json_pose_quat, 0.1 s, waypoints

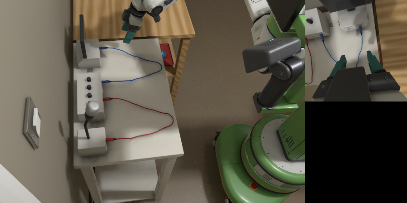R 769 -364 152, 34 2 -94, 6 -100 1, 65. Base. Camera 792 548 1024, -10 -54 -84, -99 8 7
{"arm": {"position": [0.769, -0.364, 0.152], "rotation": [0.002, -0.985, -0.033, -0.172], "gripper": 0.065}, "base": [0.000, 0.000, 0.000]}

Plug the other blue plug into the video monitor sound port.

{"arm": {"position": [0.739, -0.353, 0.169], "rotation": [0.007, -0.984, -0.033, -0.173], "gripper": 0.070}}
